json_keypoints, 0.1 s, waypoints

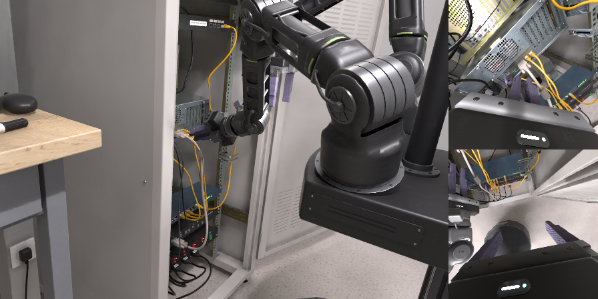R 428 -299 888, 0 0 -100, 0 -100 0, 110. L 638 -123 754, 91 -12 -41, -40 -54 -74, 13. Camera -50 819 1111, 49 -81 -33, -84 -54 8
{"right": {"points": [428.0, -299.5, 1008.3, 427.8, -234.3, 888.4, 427.7, -364.3, 888.2]}, "left": {"points": [529.4, -108.8, 802.8, 631.6, -131.6, 741.8, 644.7, -113.8, 765.9]}}

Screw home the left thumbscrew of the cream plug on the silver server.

{"right": {"points": [427.8, -299.1, 1008.3, 427.7, -234.0, 888.3, 427.6, -364.0, 888.3]}, "left": {"points": [552.4, -103.8, 753.4, 664.9, -131.2, 717.9, 672.7, -113.0, 743.9]}}
